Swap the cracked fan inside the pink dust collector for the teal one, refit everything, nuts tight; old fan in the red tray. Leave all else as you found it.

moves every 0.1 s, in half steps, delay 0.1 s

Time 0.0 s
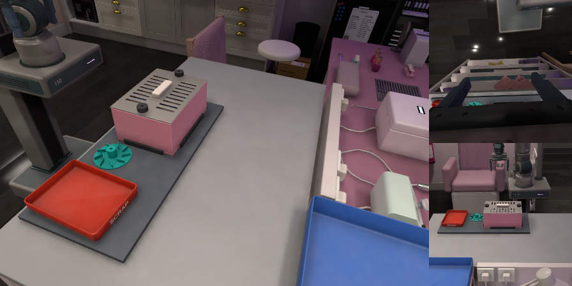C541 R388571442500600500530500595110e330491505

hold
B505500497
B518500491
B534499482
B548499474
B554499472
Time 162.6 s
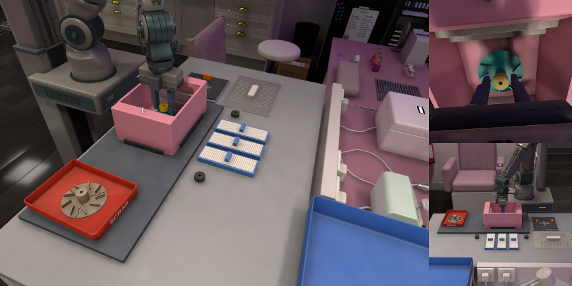C541 R474616419500600500599500484037e441502478

R500500500500390500500
R500500500500390500500
R500500500500390500500
R500500500500390500500
R500500500503390500500e487496485
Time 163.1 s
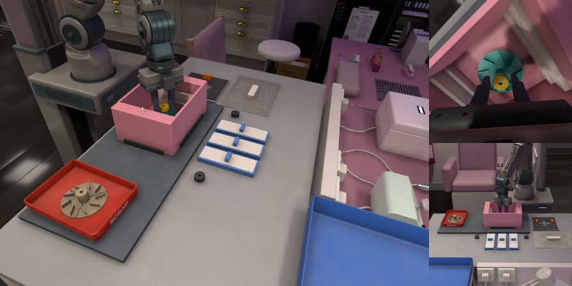C541 R474616419500600500574500567037e436500474

R500500500503390500500
R500500500500390500500
R500500500500390500500
R499500501500392500500
R500500500501392499500
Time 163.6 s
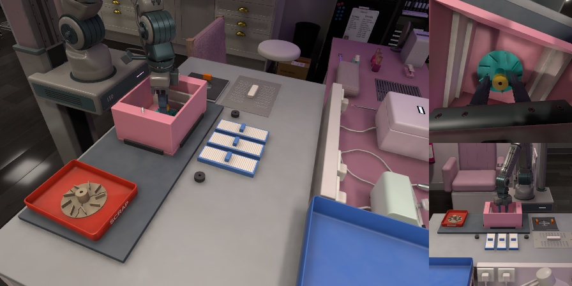C541 R474616419499600500475500597037e432499469

R500500500501390499500
R499500499500390500500
R500500500500390500500
R500500500500390500500
R500500500501390499500
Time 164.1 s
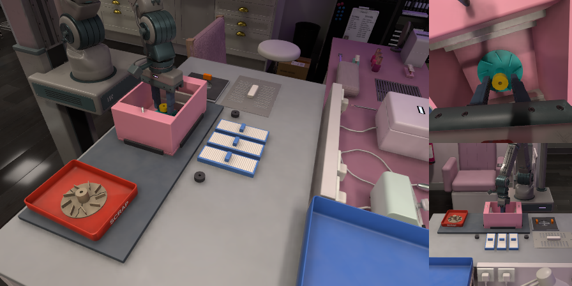C541 R474616419499600500409500542037e428499465

R500500500501390499500
R500498500500390500500e491500492
R500498500500390500500
R501500501500414500500
R499500499500456500500
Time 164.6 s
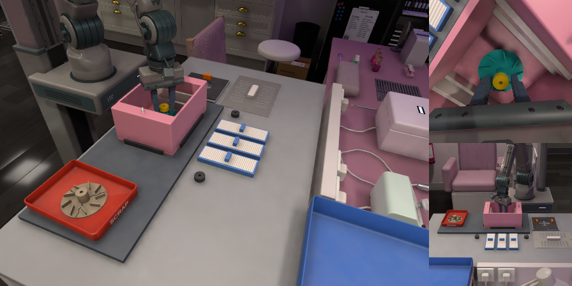C541 R474616419499600500415499448037e425499462

R500500500
hold
R500500500501502499464
hold
R500500500500500500500
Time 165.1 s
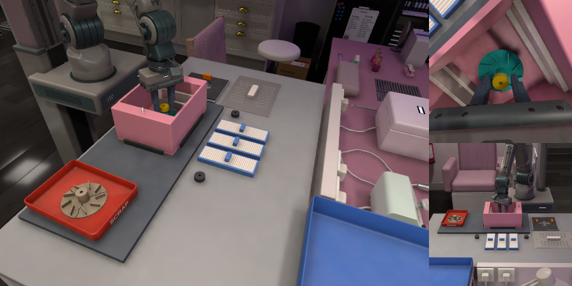C541 R474616419500600500421500439027e425499462

hold
hold
hold
R500500500500544500500
R500500500500586500500
R500500500499606501500
